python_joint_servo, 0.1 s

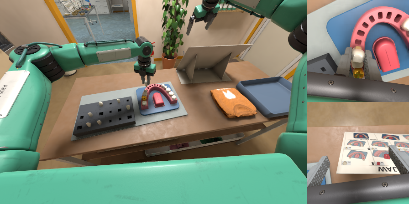R joints 116 31 -108 59 -82 77 11, 821 -308 341, 42 -4 -91, 23 -96 15, 110. L joints 96 17 -96 85 96 -86 45, 622 10 129, 1 0 -100, -38 -92 0, 22. Torso joints 522. Base. Camera 132 -6 546, 62 -4 -78, -6 -100 0
right.servo_j([2.030, 0.540, -1.888, 1.022, -1.432, 1.336, 0.195])
right.gripper.move(0.110)
left.servo_j([1.680, 0.292, -1.677, 1.486, 1.669, -1.497, 0.792])
left.gripper.move(0.022)
torso.move(0.522)
base.move(0.000, 0.000, 0.000)

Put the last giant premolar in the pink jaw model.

left.servo_j([1.672, 0.291, -1.681, 1.485, 1.662, -1.491, 0.792])
left.gripper.move(0.000)
